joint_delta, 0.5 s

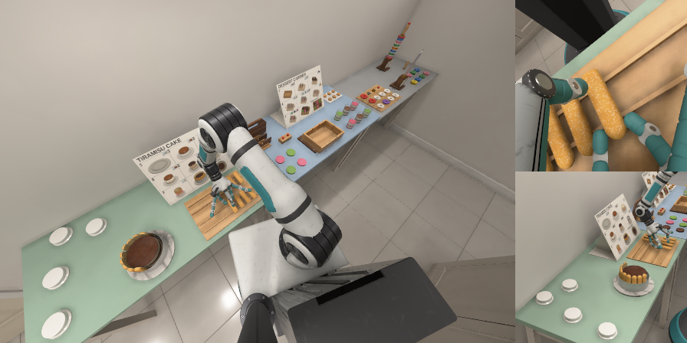R joints -27 57 96 5 66 4, 387 190 44, -60 -21 -77, 73 24 -64, 53, tips 0 -35 146, 112 -36 129, 20 28 147, -21 27 146, -111 -36 131. Torso joints 756. Base. Camera 9 167 888, 51 -17 -84, -31 -95 0

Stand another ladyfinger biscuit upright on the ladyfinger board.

R500506492500502499490t500506498i489504509m496495499r503497500l510503508 B500500500
